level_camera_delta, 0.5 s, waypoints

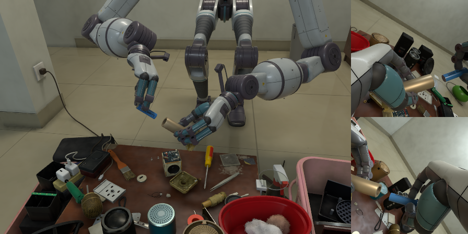R -119 400 687, -24 85 -47, 33 -38 -86, 2, tips 25 42 133, 28 72 135, 9 56 79. L -5 481 694, -90 44 -3, -3 0 100, 24, tips 22 -34 153, 29 -80 154, 6 -77 154. Camera 648, -2 53 85, 100 4 0

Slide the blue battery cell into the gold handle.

R513511499500500500498t502520489i503481488m500500500 L500500500500500500485t504464487i500522491m500514493
